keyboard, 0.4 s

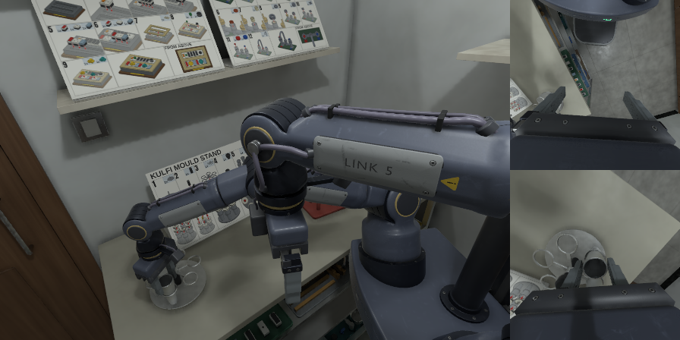R -303 628 481, 0 100 0, -39 0 -92, 46. L 16 351 295, 0 100 0, 11 0 -99, 110. Base. Camera 727, -4 51 86, 100 9 0

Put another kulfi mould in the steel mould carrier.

R> r6 w1 z8
